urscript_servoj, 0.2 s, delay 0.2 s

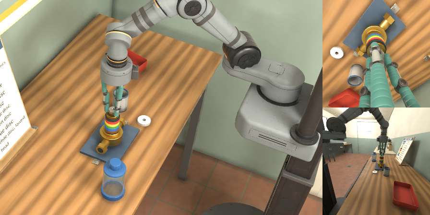R joints 0 -35 40 90 -16 59 -155, 553 241 162, 0 0 -100, 10 100 0, 29. Torso joints 825. Camera 17 1475 1394, 21 -71 -67, -92 -38 12
servoj([-0.0072, -0.6106, 0.7010, 1.5623, -0.2728, 1.0302, -2.7040])
rq_move(198)
set_torso([0.825])

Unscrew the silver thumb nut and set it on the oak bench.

servoj([-0.0565, -0.5432, 0.6839, 1.5963, -0.2632, 1.0057, -1.9661])
rq_move(174)
